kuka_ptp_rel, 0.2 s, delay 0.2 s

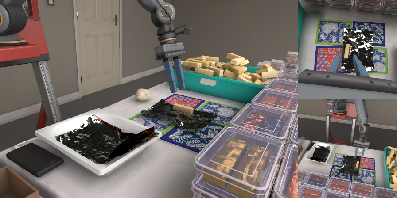R joints -31 37 101 -25 29 58, 656 298 93, 33 -4 -94, -11 -99 0, 46. Torso joints 591. Camera 1018 -476 352, -50 79 -34, 84 55 4

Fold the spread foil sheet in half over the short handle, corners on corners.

PTP_REL {A1 0.54, A2 3.09, A3 -1.75, A4 -0.74, A5 -1.30, A6 0.26}
GRIP(39.1)
